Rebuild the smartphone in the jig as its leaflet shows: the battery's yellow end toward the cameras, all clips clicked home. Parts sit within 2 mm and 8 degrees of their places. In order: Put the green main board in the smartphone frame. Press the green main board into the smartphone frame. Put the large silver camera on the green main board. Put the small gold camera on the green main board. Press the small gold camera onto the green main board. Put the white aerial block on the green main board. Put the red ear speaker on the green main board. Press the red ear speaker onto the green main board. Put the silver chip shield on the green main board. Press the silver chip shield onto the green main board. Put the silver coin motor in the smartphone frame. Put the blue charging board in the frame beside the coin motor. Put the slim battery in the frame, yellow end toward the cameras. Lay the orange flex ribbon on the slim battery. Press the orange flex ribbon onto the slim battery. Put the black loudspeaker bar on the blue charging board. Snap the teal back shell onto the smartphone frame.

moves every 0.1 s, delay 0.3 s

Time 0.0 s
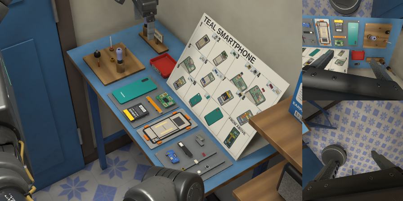C546 R514723342500600500537500407110e468631307 L491712541500600500463500593110e431630552

hold
B505500494
B516500479
R501500500 B530499460
R504502499 L506502499 B540498447
B542498446
R502503498 B534499457
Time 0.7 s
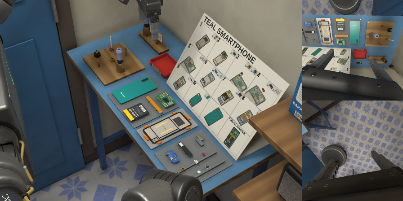C546 R513722339501600500533500406110e468631306 L498712538501600500467500594110e436630552

B520499475
R493496502
L491496503
hold
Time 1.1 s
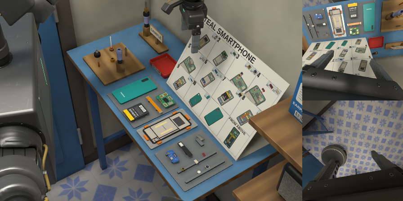C546 R517724325499600500520500402110e464632299 L530713524499600500480500598110e468630547

hold
hold
hold
hold
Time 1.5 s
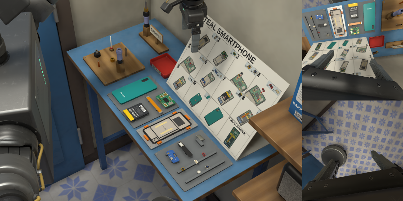C546 R514722326500600500519500402110e464631298 L528712525500600500481500598110e472630547

R498498501 L497499501
hold
hold
L501502500500501500460
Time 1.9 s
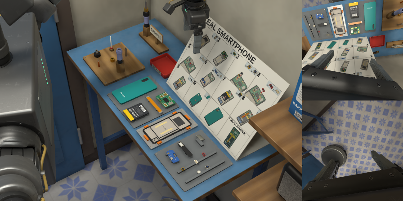C546 R515723325500600500519500402110e464631298 L529712524500600500481500598110e472630547

L497510499500506500460
L492520499500513500460
L486536498500522500460
L483550498500530500466
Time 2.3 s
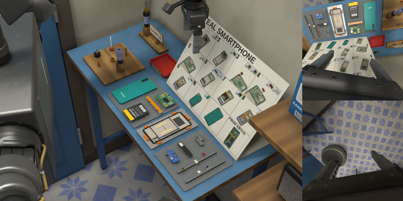C546 R516723325500600500519500402110e464631298 L529713524500600500482500598108e472630547

L481559497500534500500e506533518
L481561497500535500500
L480562496500536500500e508542515
L480563496500536500500e508544513
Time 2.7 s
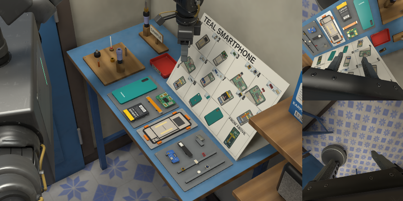C546 R515723325500600500519500402110e464631298 L523729523500600500515500599052e472636552

L480563497500535500500e508541508
L481561497500533500500e507541506
L485550497500527500500e505539505
L490536498500520500500
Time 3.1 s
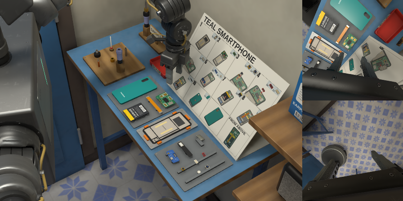C546 R515723325500600500519500402110e464631298 L516754522500600500560500580052e476652557

L494520499499511500500
hold
hold
hold
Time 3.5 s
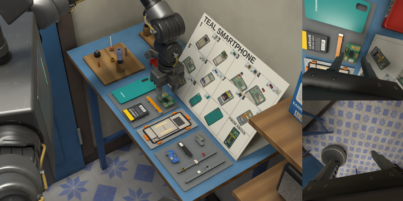C546 R515723326500600500519500402110e464631298 L510772521500600501584500555052e478667559

hold
L500504501
L499508501501499499500e500511501
L499509501e499514503
L500506500e499513502
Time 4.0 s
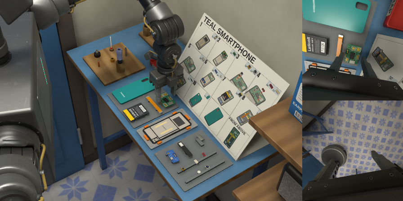C546 R515723325500600500519500402110e464631298 L510773521500600500584500554052e478668559

L500504500
hold
L499501500
hold
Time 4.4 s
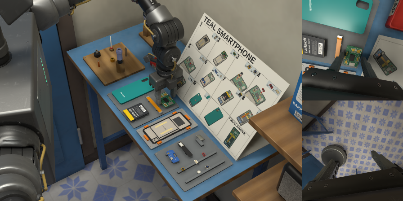C546 R515723326500600500519500402110e464631298 L510776521501600501584499554052e478672560

hold
L500500500
hold
L500500500500500500489
hold
L500500500
hold
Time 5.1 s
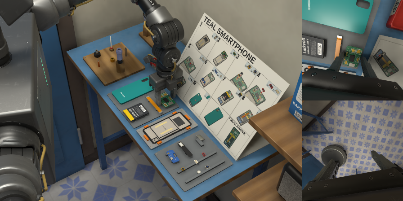C546 R515723325500600500519500402110e464631298 L510777521501600501584499554052e478673560

L500496500
L500490500
L502485496
L505486488
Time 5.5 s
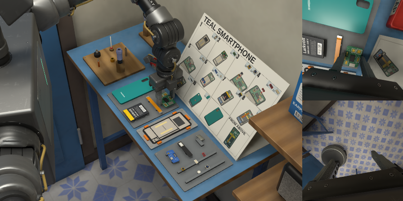C546 R515723325500600500519500402110e464631298 L510777521501600501584499554045e478673560

L511489477
L516493467
L520498460
L520505457e524506460
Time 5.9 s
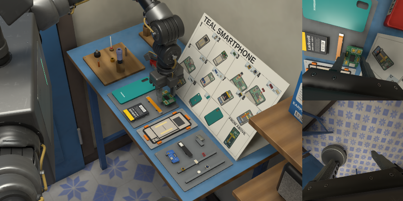C546 R515723326500600500519500402110e464631298 L510772519501600500584499554045e478671560

L517510461e521507462
L514512470499501500500
L509511482
L504506492
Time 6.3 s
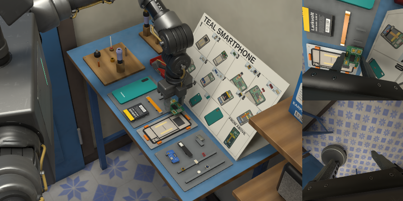C546 R515723325500600500519500402110e464631298 L518771504500600501584499554045e487671547

hold
hold
hold
L500501500
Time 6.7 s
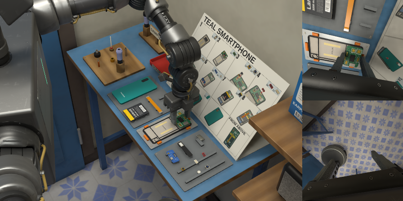C546 R515723325500600500519500402110e464631298 L522775496500600500584500554045e491674538

L500502500500499500500
L499502501
L499501501
L499501500
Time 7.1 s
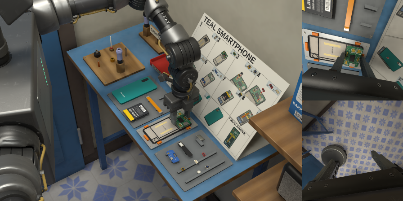C546 R515723325500600500519500402110e464631298 L522775496500600500584500554045e491674538

L500502500
hold
hold
L500500500
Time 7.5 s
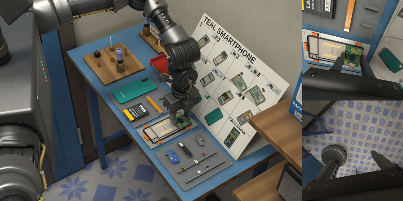C546 R515723325500600500519500402110e464631298 L521776496500600500584500554045e491675539

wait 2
L500500500500500500510
L500500500500500500503
L500498500
L500494500
L496493497
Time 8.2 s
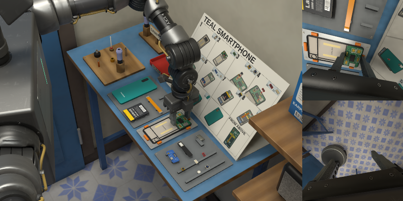C546 R515723325500600500519500402110e464631298 L522776496500600500584500555055e491675538

L489495492
L485498489
L485501489
L490503492
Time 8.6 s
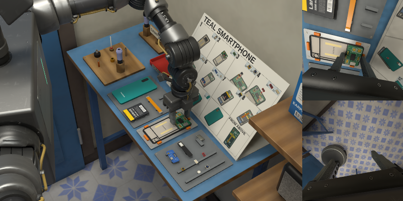C546 R515723325500600500519500402110e464631298 L521774495500600500584500554048e491674539

L495504496
L499504499
L499507501
L500507501
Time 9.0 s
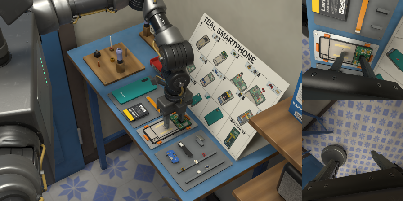C546 R515723325500600500519500402110e464631298 L516775491500600500584500554048e491675538

L499509501
L500510501
hold
L500505501
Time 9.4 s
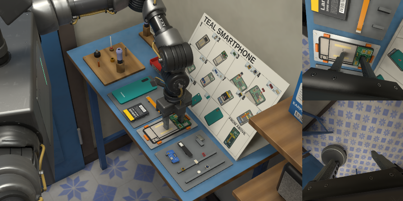C546 R515723325500600500519500402110e464631298 L516776491501600500584499555048e491676538

L499497501
L500493501
hold
hold
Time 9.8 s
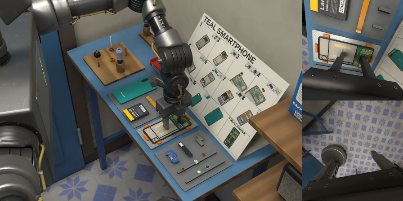C546 R515723325500600500519500402110e464631298 L516776491501600501584498555048e491676538

L499499499
hold
L500499500500500500470
L500494500
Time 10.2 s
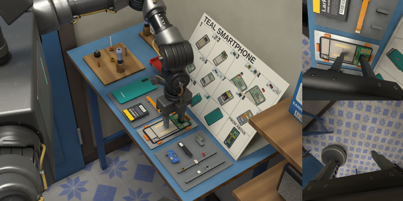C546 R515723325500600500519500402110e464631298 L516774491500600500584500555048e491675538

L500489499
L505487490e503488491
L511489480
L521492465
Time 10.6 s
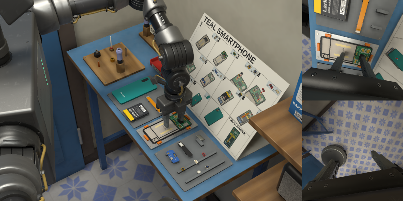C546 R515723326500600500519500402110e464631298 L516773491500600500584500555040e491674538

L528494453500501500500
L531498447
L531501446500501500500
L531506446500501500500e507509431
